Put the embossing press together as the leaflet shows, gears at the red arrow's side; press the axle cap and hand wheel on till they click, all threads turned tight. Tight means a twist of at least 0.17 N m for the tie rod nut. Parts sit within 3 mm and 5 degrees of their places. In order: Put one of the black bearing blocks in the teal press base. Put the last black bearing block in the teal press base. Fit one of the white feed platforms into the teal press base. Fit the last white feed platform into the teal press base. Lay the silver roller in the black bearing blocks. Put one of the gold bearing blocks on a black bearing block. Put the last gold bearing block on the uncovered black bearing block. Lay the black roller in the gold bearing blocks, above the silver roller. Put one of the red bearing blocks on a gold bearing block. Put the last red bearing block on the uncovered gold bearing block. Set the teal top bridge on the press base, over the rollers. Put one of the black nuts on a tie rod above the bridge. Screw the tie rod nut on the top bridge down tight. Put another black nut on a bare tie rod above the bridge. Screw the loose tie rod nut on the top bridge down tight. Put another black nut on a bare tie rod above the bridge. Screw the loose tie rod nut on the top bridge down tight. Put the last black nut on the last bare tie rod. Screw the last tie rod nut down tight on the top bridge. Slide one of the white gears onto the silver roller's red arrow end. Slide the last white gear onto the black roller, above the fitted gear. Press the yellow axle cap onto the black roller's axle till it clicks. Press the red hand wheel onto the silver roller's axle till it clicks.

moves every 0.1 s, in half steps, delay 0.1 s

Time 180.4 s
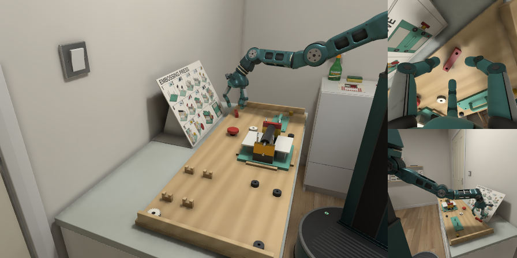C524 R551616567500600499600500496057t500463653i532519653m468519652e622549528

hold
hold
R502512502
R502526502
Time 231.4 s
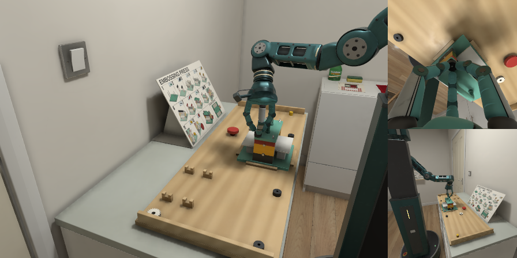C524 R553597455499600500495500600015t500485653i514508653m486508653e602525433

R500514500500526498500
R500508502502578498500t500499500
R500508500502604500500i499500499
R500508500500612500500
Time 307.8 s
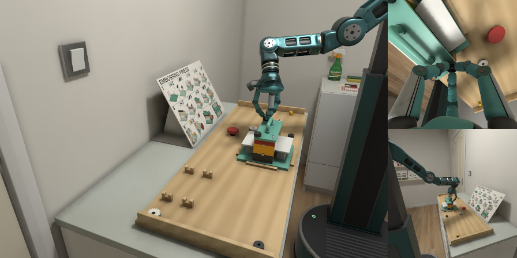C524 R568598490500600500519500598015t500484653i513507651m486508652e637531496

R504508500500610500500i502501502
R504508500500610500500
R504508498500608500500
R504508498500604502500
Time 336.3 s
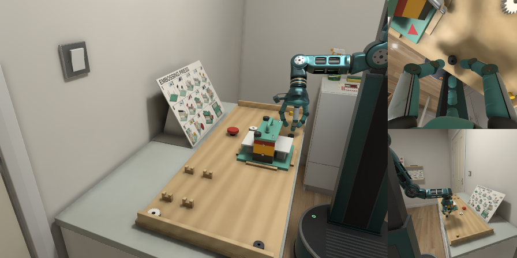C524 R599616504500600499524501597036t500474652i522513653m477513653e664546498

R500500498
R500508498
R500520500502500500500
R500532500
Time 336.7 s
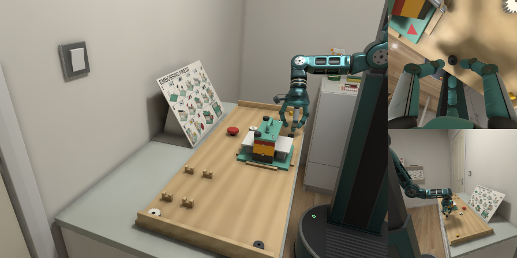C524 R599618504500600500524500597036t500474652i522513653m477513653e664546498

R500538498
R498536500
R498526500
R500516500
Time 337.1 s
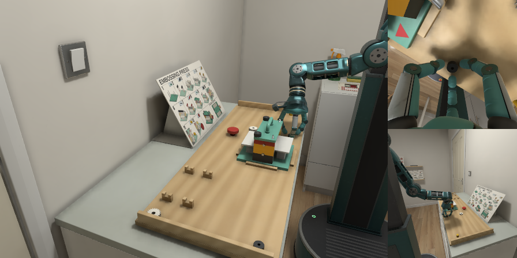C524 R599626504500600500524500597036t500474652i522513653m477513653e661545499

hold
hold
Rt500502500i498499500m502499500
R500502500500500498500t500505500i496497500m504498500
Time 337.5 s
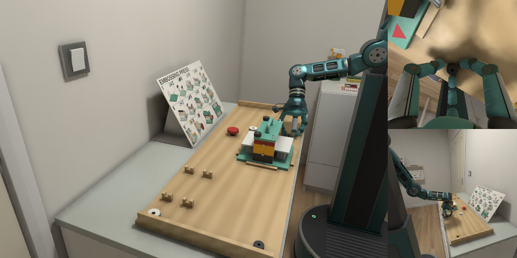C524 R599626504500600500524500597036t500474652i522513653m477513652e661544499

hold
Rt500505500i495497500m504497500
Rt500505500i495497500m504497500
Ri495497500m504497500
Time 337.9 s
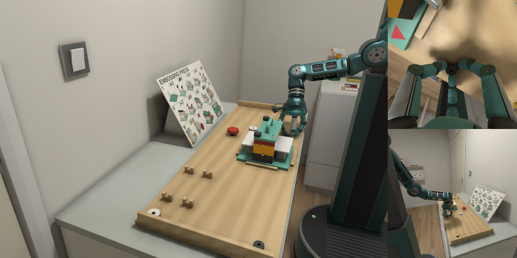C524 R599626505500600501524499597027t500479652i519511653m481511653e660544499

Rt500505500i495497500m505497500
Rt500499500i495497500m501500500
Rt500499500i495497500
Rt500504499i495497498m505497498
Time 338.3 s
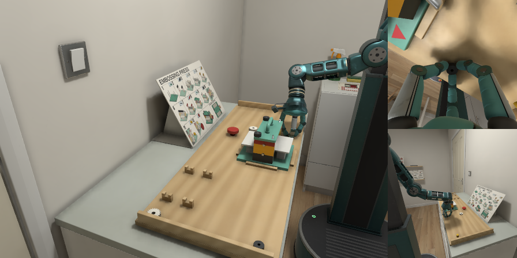C524 R599626505500600501524499597021t500481653i515509654m483510653e660544499

Rt500509497i491495495m510494495
Rt500512495i486492491m515491492
Rt500512495i486492492m515491492
R504502498t500511495
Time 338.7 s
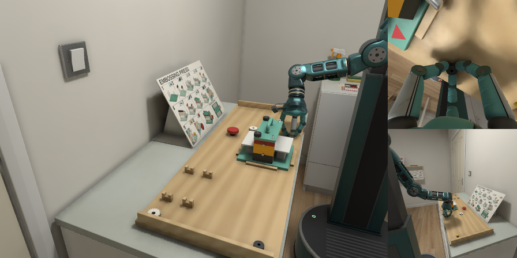C524 R599626504500600501524499597017t500483652i514508652m484509652e660544499

hold
hold
R502484498
R498464496500496500500
R487444487500490500500t500508496i491495495m511494495
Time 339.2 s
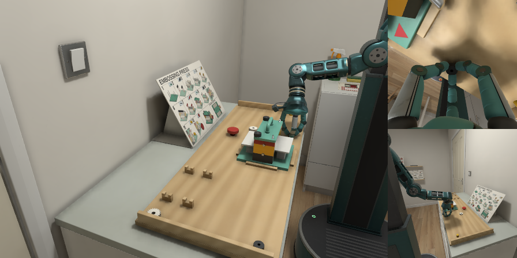C524 R599622504500600500523500597017t500483652i514508652m484509652e662545498

R478430478500484500500i490495495
R469420471500478500500m512494494
R463418464500474500500t500510495i489494494m513493493
R458422462500470498500t500511495i488493493m514492492
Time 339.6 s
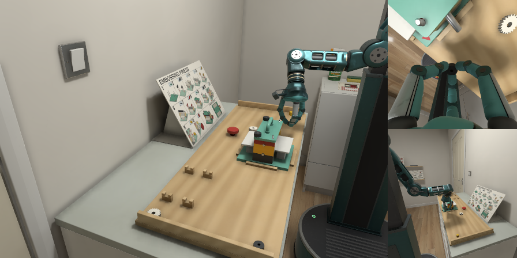C524 R594608499500600501510499600018t500483652i514508652m484509652e660544497

R456430460500468498500t500512495i487493493m515492492
R454448455498468500500
R458470456498468500500i487493493m515492493
R463484462500472500500i487493493m515492492
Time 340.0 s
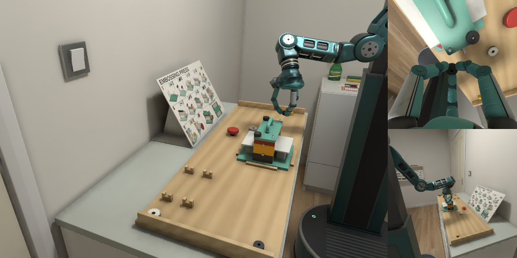C524 R583594488500600501482499598017t500483652i514508652m484509652e645537495

R470492473500478500500
R483498484498488500500
hold
R500500500500500500500
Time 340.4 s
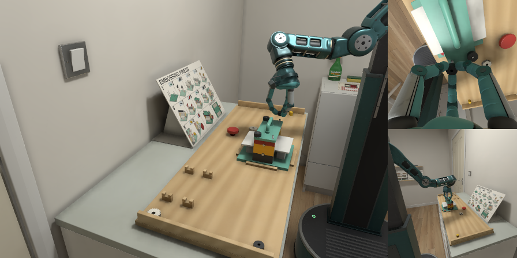C524 R579593484500600500472500596017t500483652i514508652m484509652e640533493

hold
hold
R500510502
R500520502
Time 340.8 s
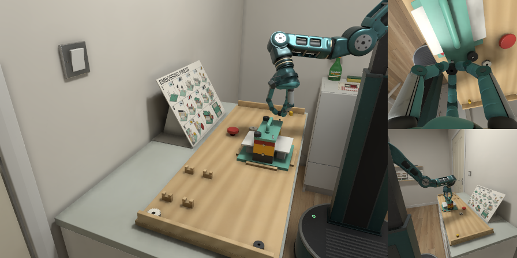C524 R579594484500600500472500596017t500483652i514508652m484509652e640533493

R500520502
R500514502
R500512500
R500510500t500512494i488494493m515493492
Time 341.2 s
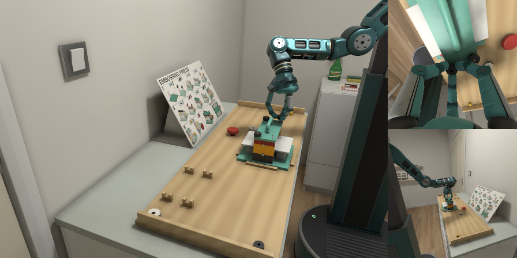C524 R579598485500600500472500596017t500483652i514508652m484509652e639533493

R500510500i488494494m515493492
R500510500500498500500i488494494m515493492
Ri488494494m515493492
Rm515493492
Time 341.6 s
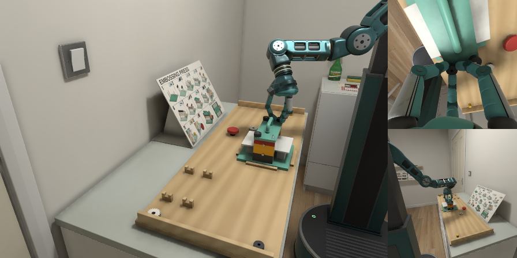C524 R579600485500600500471500596017t500483652i514508652m484509652e639532493

Rm515493492
Rm515493492
R500500500500506500500m515493492
R500500500500538500500m515493492
R500500502500572500500i488494494m515493492
